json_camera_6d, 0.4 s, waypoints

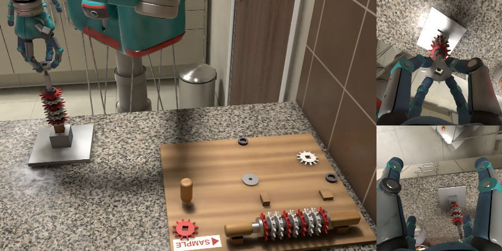R -431 -311 1089, 0 81 59, 71 41 -57, 126, tips 0 -73 123, 72 0 123, 0 72 123, -72 0 123. L -348 -151 929, 1 79 61, -16 60 -78, 34, tips 0 23 123, 24 0 123, 0 -24 123, -24 0 123. Base. Camera 1568, 0 -81 -59
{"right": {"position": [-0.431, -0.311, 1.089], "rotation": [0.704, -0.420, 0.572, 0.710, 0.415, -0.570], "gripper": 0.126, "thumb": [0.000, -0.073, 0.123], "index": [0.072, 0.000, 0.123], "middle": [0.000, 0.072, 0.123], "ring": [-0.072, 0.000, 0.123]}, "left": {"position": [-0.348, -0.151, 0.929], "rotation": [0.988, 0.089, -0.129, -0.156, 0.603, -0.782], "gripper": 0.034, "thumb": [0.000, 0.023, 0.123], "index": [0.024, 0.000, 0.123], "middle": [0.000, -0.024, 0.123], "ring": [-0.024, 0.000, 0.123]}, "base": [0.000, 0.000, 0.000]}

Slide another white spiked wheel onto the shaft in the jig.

{"right": {"position": [-0.431, -0.311, 1.089], "rotation": [0.704, -0.420, 0.573, 0.710, 0.414, -0.570], "gripper": 0.126, "thumb": [0.000, -0.073, 0.123], "index": [0.072, 0.000, 0.123], "middle": [0.000, 0.072, 0.123], "ring": [-0.072, 0.000, 0.123]}, "left": {"position": [-0.350, -0.143, 0.940], "rotation": [0.989, 0.083, -0.123, -0.148, 0.598, -0.788], "gripper": 0.019, "thumb": [0.000, 0.008, 0.117], "index": [0.004, 0.001, 0.114], "middle": [0.000, -0.003, 0.113], "ring": [-0.005, 0.001, 0.116]}, "base": [0.000, 0.000, 0.000]}
